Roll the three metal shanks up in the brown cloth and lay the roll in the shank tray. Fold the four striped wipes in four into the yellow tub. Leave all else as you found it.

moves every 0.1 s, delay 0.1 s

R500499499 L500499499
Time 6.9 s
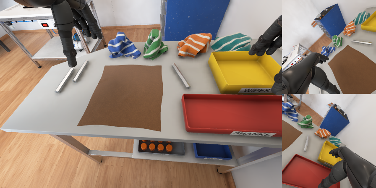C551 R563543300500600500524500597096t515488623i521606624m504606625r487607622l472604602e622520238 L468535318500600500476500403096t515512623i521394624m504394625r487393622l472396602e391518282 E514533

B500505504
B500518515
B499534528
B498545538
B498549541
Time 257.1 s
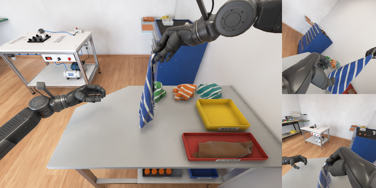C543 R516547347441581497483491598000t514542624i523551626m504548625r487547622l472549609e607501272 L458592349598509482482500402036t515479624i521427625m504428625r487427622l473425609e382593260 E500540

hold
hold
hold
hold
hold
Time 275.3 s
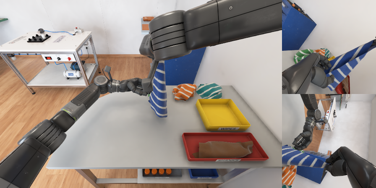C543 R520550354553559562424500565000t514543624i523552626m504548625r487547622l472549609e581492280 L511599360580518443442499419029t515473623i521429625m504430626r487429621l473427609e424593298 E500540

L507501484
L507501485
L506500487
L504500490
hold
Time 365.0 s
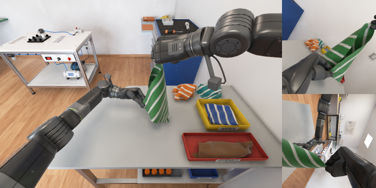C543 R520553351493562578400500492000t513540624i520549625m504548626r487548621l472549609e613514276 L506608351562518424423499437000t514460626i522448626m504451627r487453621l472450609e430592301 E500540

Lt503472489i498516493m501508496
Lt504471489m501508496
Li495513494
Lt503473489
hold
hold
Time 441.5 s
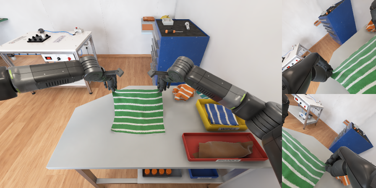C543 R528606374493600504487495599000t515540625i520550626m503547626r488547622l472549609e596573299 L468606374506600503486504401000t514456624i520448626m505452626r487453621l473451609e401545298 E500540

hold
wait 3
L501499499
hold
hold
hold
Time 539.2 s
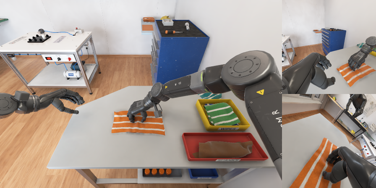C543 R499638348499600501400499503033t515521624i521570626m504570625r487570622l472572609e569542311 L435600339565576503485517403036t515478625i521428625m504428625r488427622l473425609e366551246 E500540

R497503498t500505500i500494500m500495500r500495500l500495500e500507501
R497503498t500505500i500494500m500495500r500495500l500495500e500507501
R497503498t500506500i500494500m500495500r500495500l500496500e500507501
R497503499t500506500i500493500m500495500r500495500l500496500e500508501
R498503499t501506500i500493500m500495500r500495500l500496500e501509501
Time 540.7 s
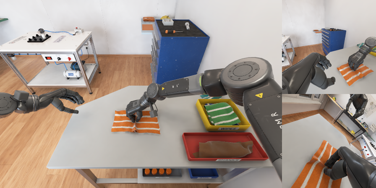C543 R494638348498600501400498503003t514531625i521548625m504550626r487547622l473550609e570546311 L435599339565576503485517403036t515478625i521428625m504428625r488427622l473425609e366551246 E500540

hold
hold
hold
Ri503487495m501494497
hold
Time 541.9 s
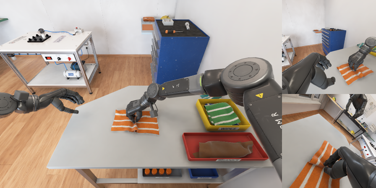C543 R494638348498600501400498503000t515534625i525546624m504551626r487547622l473549609e570546311 L435599339565576503485517403036t515478625i521428625m504428625r488427622l473425609e366551246 E500540

R502492498e503499500
R501487499t502526490e506498499
R501483499e507494498
R501481499e506492498
R502479500e505490498
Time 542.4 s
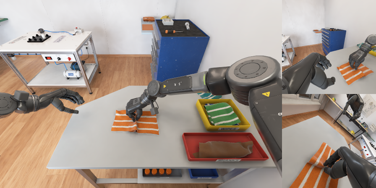C543 R494633348498600500400498503000t515534625i525546624m504552626r487547622l473549609e572545310 L435599339565576503485517403036t515478625i521428625m504428625r488427622l473425609e366551246 E500540

R502479500e504489498
R502476500
R502474499500499499500
R503471500
R503470500500499499500
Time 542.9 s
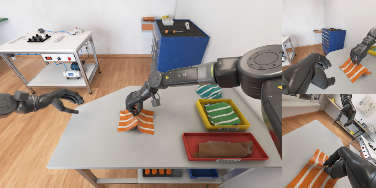C543 R495621348499600500400499502000t515534625i525546624m504552626r487547622l473549609e574538309 L435599339565576503485517402036t515478625i521428625m504428625r488427622l473425609e366551246 E500540

R505470501
R506470501
R509473501500499500500
R513474501
R519476503
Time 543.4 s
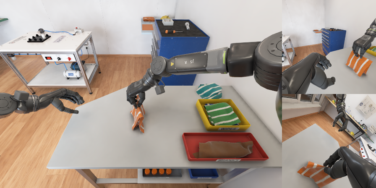C543 R497608349500600500400500501000t515534625i525546624m504552626r487547622l473549609e577529306 L435599339565576503485517403036t515478625i521428625m504428625r488427622l473425609e366551246 E500540

R523478503
R525484503
R525489503
R526495503
R527498502
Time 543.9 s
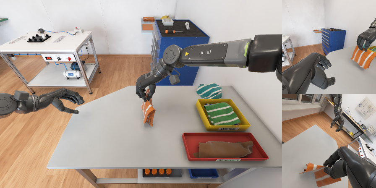C543 R509598351499600500400499501000t515534625i525546624m504552626r487547622l473549609e585526302 L435599339565576503485517403036t515478625i521428625m504428625r488427622l473425609e366551246 E500540

R528500502
R529500503
R529500503
R529500503
R526499502
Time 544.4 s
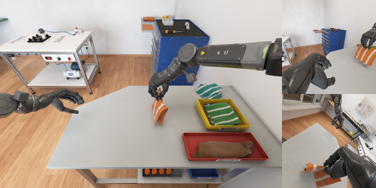C543 R523599352499600500400499501000t515534625i525546624m504552626r487547622l473549609e594527299 L435599339565576503485517403036t515478625i521428625m504428625r488427622l473425609e366551246 E500540

R524499502
R520499501
R516500501
R509499500
hold
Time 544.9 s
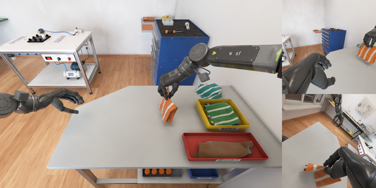C543 R533599354500600500400500501000t515534625i525546624m504552626r487547622l473549609e600529296 L435599339565576503485517402036t515478625i521428625m504428625r488427622l473425609e366551246 E500540

R501499499
R501499499
hold
hold
hold
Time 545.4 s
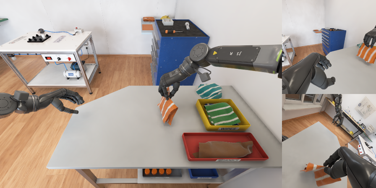C543 R533599354500600500400500501000t515534625i525546624m504552626r487547622l473549609e600529296 L435599339565576503485517402036t515478625i521428625m504428625r488427622l473425609e366551246 E500540

hold
hold
hold
hold
hold
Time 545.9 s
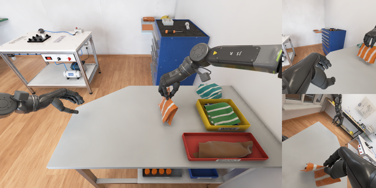C543 R533599354500600500400500501000t515534625i525546624m504552626r487547622l473549609e600529296 L435599339565576503485517402036t515478625i521428625m504428625r488427622l473425609e366551246 E500540

hold
hold
hold
hold
hold
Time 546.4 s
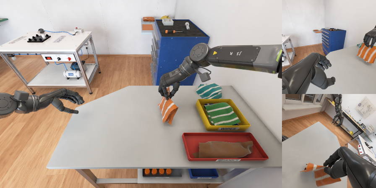C543 R533599354500600500400500501000t515534625i525546624m504552626r487547622l473549609e600529296 L435599339565576503485517402036t515478625i521428625m504428625r488427622l473425609e366551246 E500540

hold
hold
hold
hold
hold
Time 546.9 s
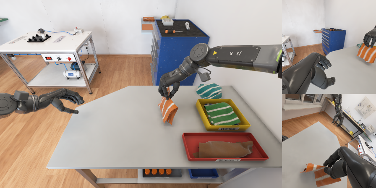C543 R533599354500600500400500501000t515534625i525546624m504552626r487547622l473549609e600529296 L435599339565576503485517402036t515478625i521428625m504428625r488427622l473425609e366551246 E500540

hold
hold
hold
hold
hold
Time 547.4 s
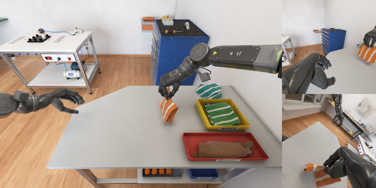C543 R533599354500600500400500501000t515534625i525546624m504552626r487547622l473549609e600529296 L435599339565576503485517402036t515478625i521428625m504428625r488427622l473425609e366551246 E500540

hold
hold
R507500499
R513501500
R520502501
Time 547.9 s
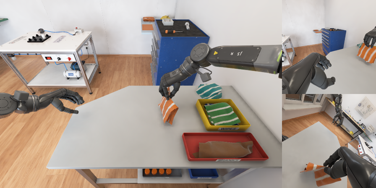C543 R535599354500600500400500501000t515534625i525546624m504552626r487547622l473549609e601529296 L435599339565576503485517402036t515478625i521428625m504428625r488427622l473425609e366551246 E500540

R523502501
R527503501
R529504501
R532504502
R533504502
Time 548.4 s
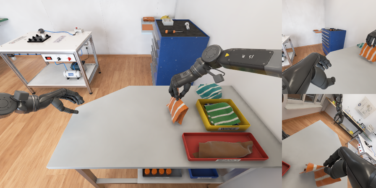C543 R547601355499600500400499501000t515534625i525546624m504552626r487547622l473549609e606532293 L435599339565576503485517402036t515478625i521428625m504428625r488427622l473425609e366551246 E500540

R534504502
R533504501
R533504501500500499500
R531504501e510510494
R529503500
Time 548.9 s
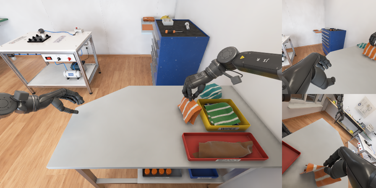C543 R564604356500600500400500501000t515534625i525546624m504552626r487547622l473549609e612535289 L435599339565576503485517402036t515478625i521428625m504428625r488427622l473425609e366551246 E500540

R528503500
R527502500
R526502500
R525501500
R525501500
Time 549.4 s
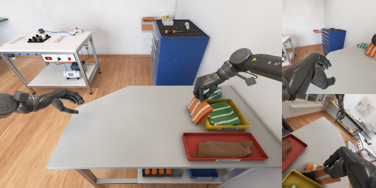C543 R577606356500600500400500501000t515534625i525546624m504552626r487547622l473549609e615539287 L435599339565576503485517402036t515478625i521428625m504428625r488427622l473425609e366551246 E500540

R525501500
R524502500
R522502500
R520503500
R520503499
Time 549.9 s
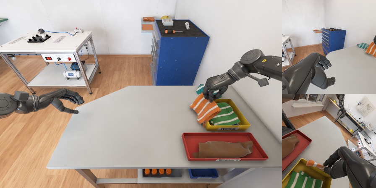C543 R588607357500600500400500501000t515534625i525546624m504552626r487547622l473549609e617542286 L435599339565576503485517402036t515478625i521428625m504428625r488427622l473425609e366551246 E500540

R520504499
R520505500500500501500
R520506500
R519506500500500501500
R517506499500500501500
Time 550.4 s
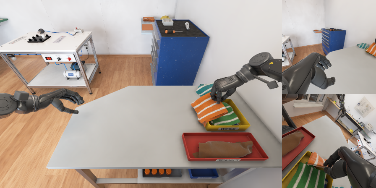C543 R599610357499600500400499501000t515534625i525546624m504552626r487547622l473549609e617546286 L435599339565576503485517402036t515478625i521428625m504428625r488427622l473425609e366551246 E500540

R515506500500500501500
R514505499500500501500
R511504499
R509503499500500501500
hold
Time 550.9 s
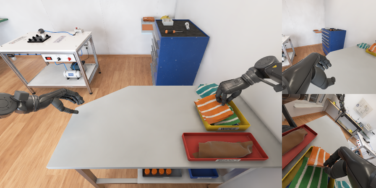C543 R606613357497600500400497501000t515534625i525546624m504552626r487547622l473549609e616550288 L435599339565576503485517402036t515478625i521428625m504428625r488427622l473425609e366551246 E500540

R501500499
hold
hold
hold
hold
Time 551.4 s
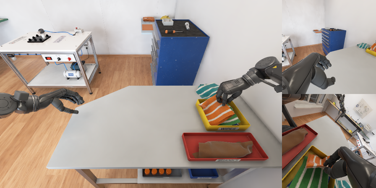C543 R607614357496600500400496501000t515534625i525546624m504552626r487547622l473549609e615551289 L435599339565576503485517402036t515478625i521428625m504428625r488427622l473425609e366551246 E500540

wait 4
R504500499
R507501500501500499500
R510503500502500499500
R512504499503500499500
R514505498503500499500
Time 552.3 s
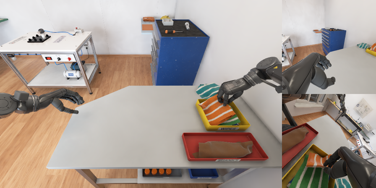C543 R609614357497600501400497501000t515534625i525546624m504552626r487547622l473549609e615551289 L435599339565576503485517402036t515478625i521428625m504428625r488427622l473425609e366551246 E500540

R515505499503500499500
R515506499503500498500
R514507499503500498500
R515507498503501498500
R514507498503501498500
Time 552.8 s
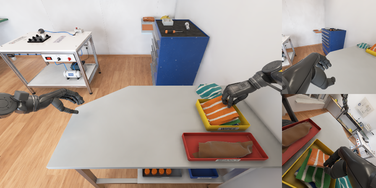C543 R617618357500600506400500501000t515534625i525546624m504552626r487547622l473549609e615554288 L435599339565576503485517402036t515478625i521428625m504428625r488427622l473425609e366551246 E500540

R513508498503501498500
R512509499503501498500
R511509498503501498500
R509509498
R507508498502500499500
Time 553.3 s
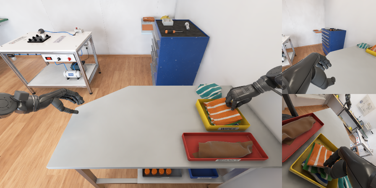C543 R623623357503599511400503503000t515534625i525546624m504552626r487547622l473549609e616557287 L435599339565576503485517402036t515478625i521428625m504428625r488427622l473425609e366551246 E500540

R505508499
R505507499501500500500
R503507499501500500500
R502506499
R502504498
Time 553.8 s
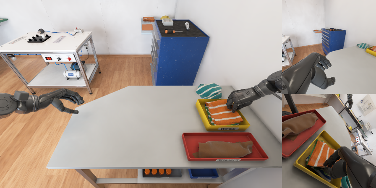C543 R626627357504599513400503503000t515534625i525546624m504552626r487547622l473549609e615560288 L435599339565576503485517402036t515478625i521428625m504428625r488427622l473425609e366551246 E500540

R501501499
hold
hold
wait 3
Rt502523492i495493497m500494497r500501500l499501501
R499498499t501511496i496501500m500502499r500508500l498508501
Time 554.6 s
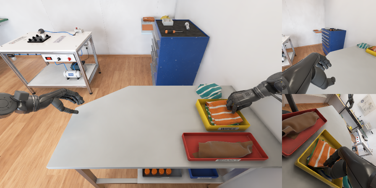C543 R627629356504599514400504503000t515534625i525546624m504552626r487547622l473549609e614561289 L435599339565576503485517402036t515478625i521428625m504428625r488427622l473425609e366551246 E500540

Rt500498499i497515502m500511500r499515500l499515501
R498498499t501493500i498517501m500512500r500517500l500516500
Rt501490500i499518500m500512499r501511500
R498498499t500493500i499510499m500506499r501506500l501506499
Rt500498500i500503500
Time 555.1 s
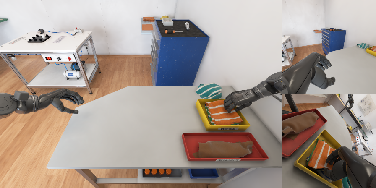C543 R626628356504599514400504503023t515528624i521565626m504565625r488565622l472567610e615560288 L435599339565576503485517402036t515478625i521428625m504428625r488427622l473425609e366551246 E500540

hold
hold
hold
R500495499
R499491499
R498487499499501500500
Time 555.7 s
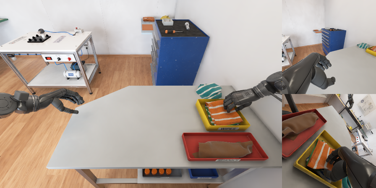C543 R626627356504599514400504503025t515527624i521566626m504567625r488567622l472569609e616560287 L435599339565576503485517402036t515478625i521428625m504428625r488427622l473425609e366551246 E500540

R497485498498501499500
R497482498498501499500
R497481498498501499500
R496480498
R495480497498501499500e504483495
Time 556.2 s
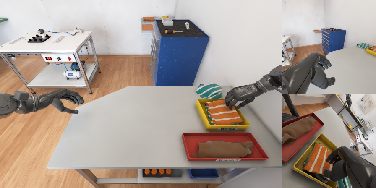C543 R624619356505599511400505504024t515527624i521566626m504567625r488567622l472569609e618554285 L435599339565576503485517403036t515478625i521428625m504428625r488427622l473425609e366551246 E500540

R494478496498502499500
R493477496498503499500
R493479496498502500500
R494483497498501500500
R496490498499501500500
